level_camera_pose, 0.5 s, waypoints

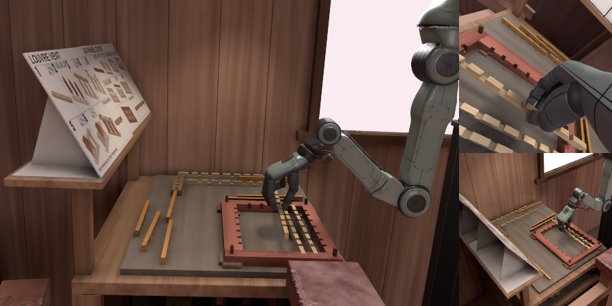R 176 494 1279, 0 100 1, -100 0 0, 6, tips 20 44 149, 31 69 150, 8 69 150, -13 51 67. Base. Camera 592, 1 26 97, 100 -5 0
R544623570500600501400500500006t500500500i500500500m500500500r500500500 B500500500

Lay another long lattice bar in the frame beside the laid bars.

R544627567499600500400499495000t501511497i499494498m500494498
